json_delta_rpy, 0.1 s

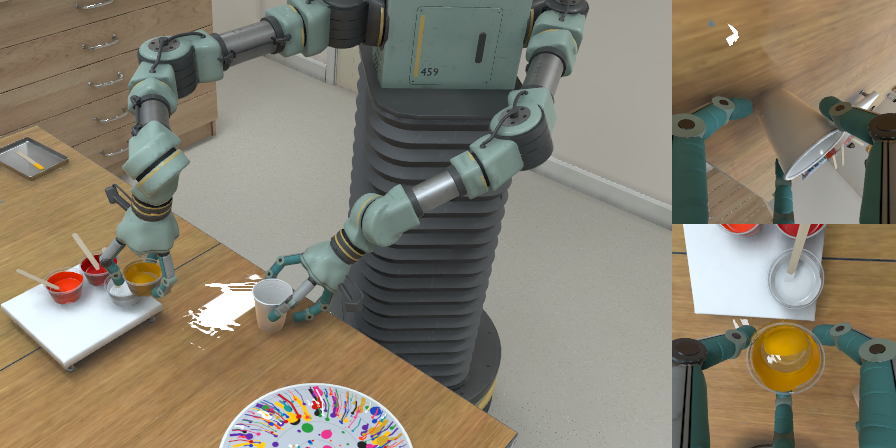R 485 -569 139, -10 -20 -98, -31 94 -16, 59, tips 0 -36 146, 33 19 146, -32 18 146. L 459 -338 48, 8 -68 -73, 90 -26 34, 73, tips 0 45 147, 37 -21 146, -40 -24 147. Camera 1423 -353 935, -80 8 -59, 7 100 5

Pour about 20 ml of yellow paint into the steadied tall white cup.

{"right": {"position": {"x": 0.8, "y": -19.3, "z": -1.3}, "rotation": {"roll": 0.3, "pitch": -0.5, "yaw": 3.1}, "grip": 0.31}, "left": {"position": {"x": 0.9, "y": -0.3, "z": 2.0}, "grip": 0.65, "thumb": {"thumb_x": 0.0, "thumb_y": 7.1, "thumb_z": 0.0}, "index": {"index_x": 8.0, "index_y": -4.6, "index_z": 0.0}, "middle": {"middle_x": -6.7, "middle_y": -3.4, "middle_z": 0.0}}}
